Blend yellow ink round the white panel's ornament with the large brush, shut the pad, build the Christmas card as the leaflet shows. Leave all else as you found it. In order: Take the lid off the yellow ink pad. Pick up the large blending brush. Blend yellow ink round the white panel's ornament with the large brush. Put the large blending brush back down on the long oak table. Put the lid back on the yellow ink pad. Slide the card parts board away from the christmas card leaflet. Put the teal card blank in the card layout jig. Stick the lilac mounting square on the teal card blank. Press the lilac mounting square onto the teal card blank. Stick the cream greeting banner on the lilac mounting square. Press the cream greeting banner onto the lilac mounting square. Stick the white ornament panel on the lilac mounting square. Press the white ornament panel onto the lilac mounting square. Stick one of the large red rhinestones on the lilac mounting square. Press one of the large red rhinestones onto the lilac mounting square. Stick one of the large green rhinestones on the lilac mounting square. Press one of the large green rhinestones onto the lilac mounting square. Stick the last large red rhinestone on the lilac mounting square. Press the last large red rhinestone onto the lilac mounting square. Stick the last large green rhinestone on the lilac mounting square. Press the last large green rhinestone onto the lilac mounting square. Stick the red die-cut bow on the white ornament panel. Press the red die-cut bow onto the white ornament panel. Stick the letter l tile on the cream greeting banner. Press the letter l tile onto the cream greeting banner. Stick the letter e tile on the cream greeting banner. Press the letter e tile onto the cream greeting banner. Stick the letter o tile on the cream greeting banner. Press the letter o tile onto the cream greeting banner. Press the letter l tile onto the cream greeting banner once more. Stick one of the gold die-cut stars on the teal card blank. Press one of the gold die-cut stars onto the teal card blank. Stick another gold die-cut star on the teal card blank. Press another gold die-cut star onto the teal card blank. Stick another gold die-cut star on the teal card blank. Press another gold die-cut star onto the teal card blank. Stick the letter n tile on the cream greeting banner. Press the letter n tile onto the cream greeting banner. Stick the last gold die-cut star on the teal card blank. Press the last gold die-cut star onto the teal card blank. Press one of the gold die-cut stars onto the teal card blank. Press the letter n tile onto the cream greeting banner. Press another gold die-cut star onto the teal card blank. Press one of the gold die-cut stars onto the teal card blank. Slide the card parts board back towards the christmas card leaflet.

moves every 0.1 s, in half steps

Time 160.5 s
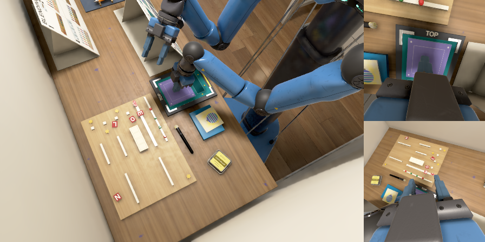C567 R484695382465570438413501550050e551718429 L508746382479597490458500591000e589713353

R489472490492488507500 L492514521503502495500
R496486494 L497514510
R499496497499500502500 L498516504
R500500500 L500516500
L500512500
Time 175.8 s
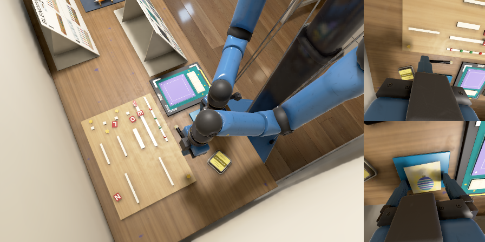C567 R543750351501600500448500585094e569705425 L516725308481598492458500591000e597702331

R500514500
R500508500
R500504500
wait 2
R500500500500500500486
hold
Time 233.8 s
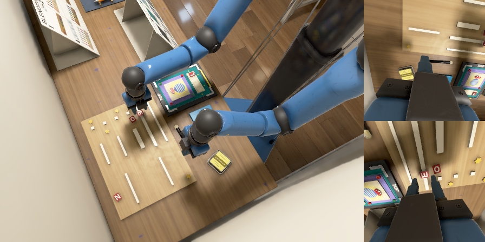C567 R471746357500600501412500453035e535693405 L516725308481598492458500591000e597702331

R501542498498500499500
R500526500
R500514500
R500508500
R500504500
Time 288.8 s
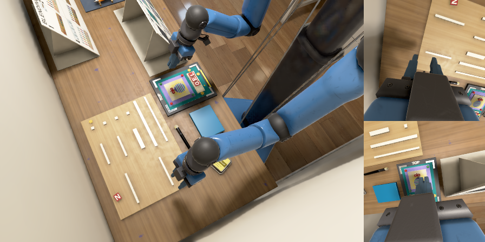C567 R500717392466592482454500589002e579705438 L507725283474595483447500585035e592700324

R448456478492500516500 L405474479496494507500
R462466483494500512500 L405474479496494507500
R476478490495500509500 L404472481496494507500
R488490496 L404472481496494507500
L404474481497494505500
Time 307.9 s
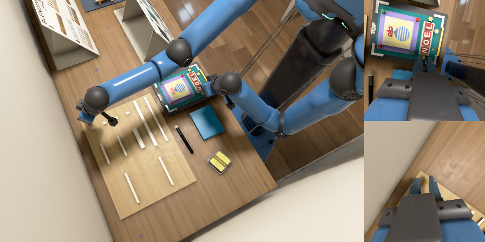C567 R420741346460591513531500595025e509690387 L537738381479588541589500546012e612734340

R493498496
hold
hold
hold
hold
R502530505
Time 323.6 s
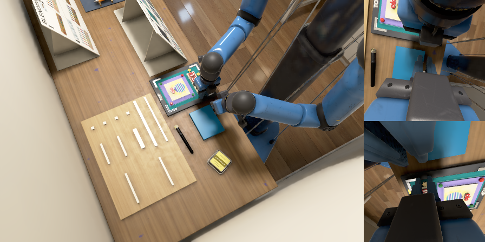C567 R537751380500600500411500454017e580704447 L547738363479588541589500546012e637704337

R500494500
hold
hold
hold
R500502500
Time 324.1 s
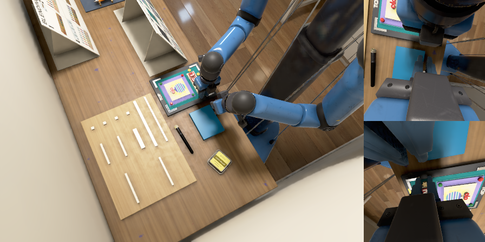C567 R537751380500600500411500454017e580704447 L547738363479588541589500546012e637704337

R500506500
hold
hold
hold
R500496500
hold
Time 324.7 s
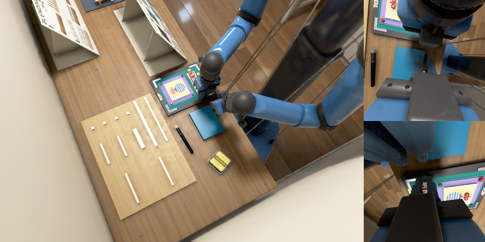C567 R537751380500600500411500454017e580704447 L547738363479588541589500546012e637704337

R501498498
R502500496
hold
R501502498
R502504501
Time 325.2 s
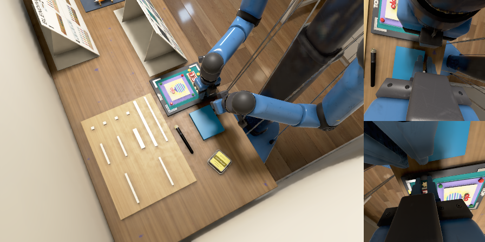C567 R538751379500600500411500454017e580704447 L547738363479588541589500546012e637704337

hold
R500500500
R500500500
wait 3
R500500500500500500510
R500500500500500500506
hold
hold
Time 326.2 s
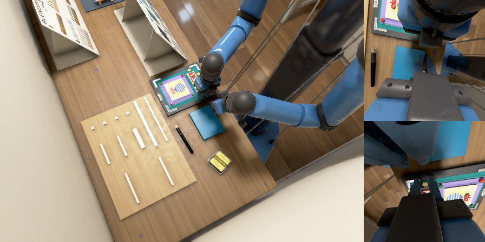C567 R538752379501600500411500454023e580704447 L547738363479588541589500546012e637704337

hold
hold
R499496502
R497488505
R497486505500502500484
hold
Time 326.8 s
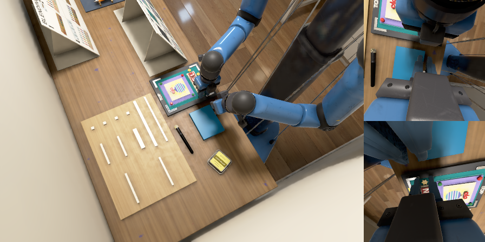C567 R537750380500600500411500455023e580704447 L547738363478588541589500546012e637704337

hold
hold
hold
hold
R500504500
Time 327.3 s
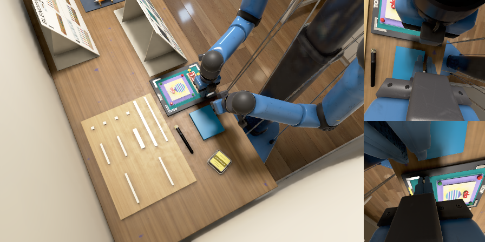C567 R537750380500600500411500455005e580704447 L547738363479588541589500546012e637704337

R502512501
R502514501
hold
hold
hold
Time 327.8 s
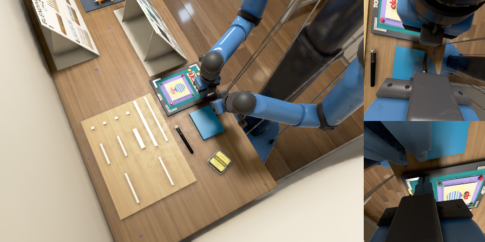C567 R537751380500600500411500455005e580704447 L547738363478588541589500546012e637704337

R495492511501500498507
R489482521
R485486530500500500500
R485500533
R492510521
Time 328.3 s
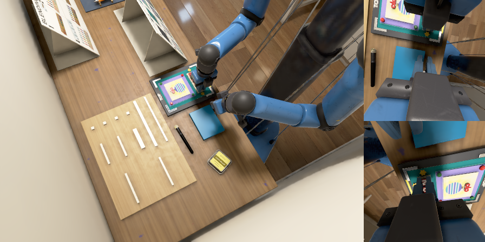C567 R534749387501600500411501455012e583704448 L547738363479588541589500546012e637704337

R497512505
R500508500
R500506500
hold
hold
R488484523500500500516
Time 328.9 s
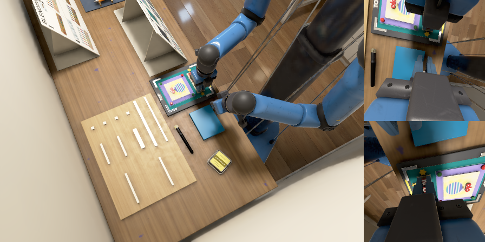C567 R534750387500600500411500455012e583703448 L547738363478588541589500546012e637704337

R475464550
R465466570
R461484581
R464504576
R471518562
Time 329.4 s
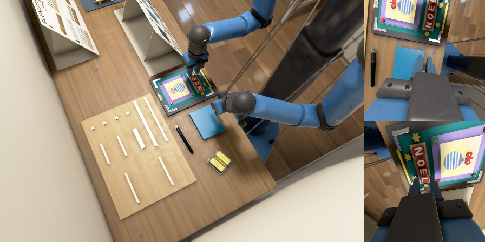C567 R525745405501600499411501455028e591702446 L547738363478588541589500546012e637704337

R477518545
R485514530
R492506516
hold
R500500500
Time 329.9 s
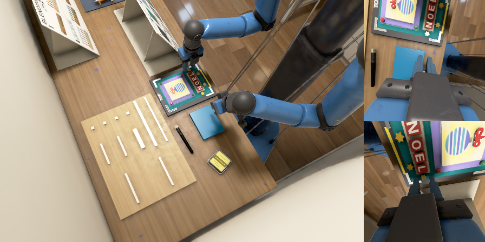C567 R521748412501600500411501455028e594702443 L546738363479588541589500546012e637704337

hold
hold
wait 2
R499508502
R499518502
R501518503
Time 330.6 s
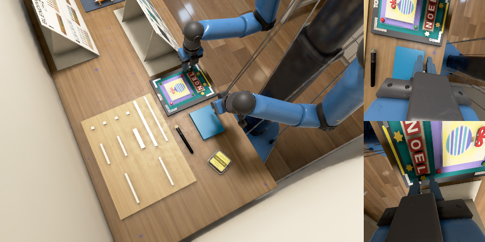C567 R521750412501600500411501455028e594702443 L547738363478588541589500546012e637704337

R500510500
R500504500
hold
R500500500500500500487
hold
hold
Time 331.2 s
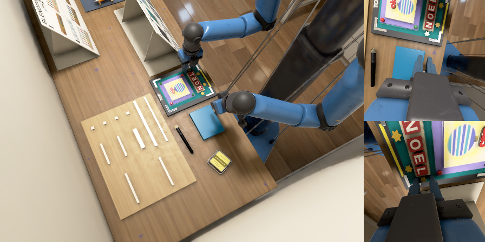C567 R521752412501600500411501455028e594702443 L547738363478588541589500546012e637704337

hold
hold
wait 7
R500500500500500500507
hold
hold
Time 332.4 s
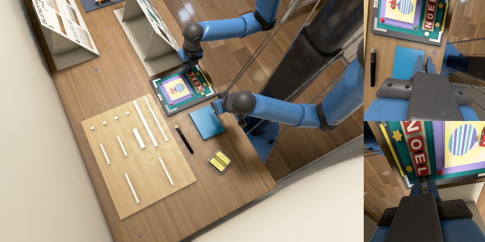C567 R521752412501600500411501455025e594702443 L547738363478588541589500546012e637704337

hold
R501494498
R504488497
R503488499500500500483
hold
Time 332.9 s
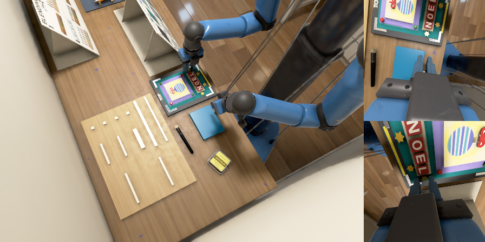C567 R522750412501600500411501455024e594702443 L547738363478588541589500546012e637704337

hold
hold
hold
hold
R501504498
R501512498
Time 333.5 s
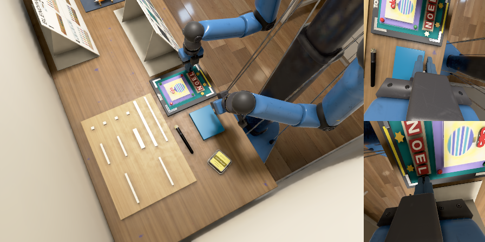C567 R522750412501600500411501455005e594702443 L547738363478588541589500546012e637704337

R500512500
hold
hold
hold
R508484484500500500521
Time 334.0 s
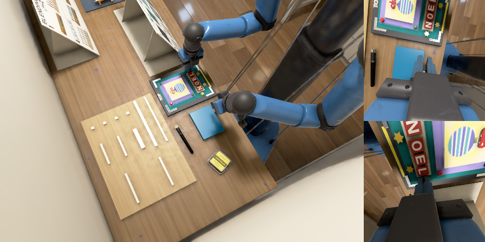C567 R522751412501600500411500455005e594702443 L547738363478588541589500546012e637704337

R519462463
R528462440
R536474424
R541490415
R538504416
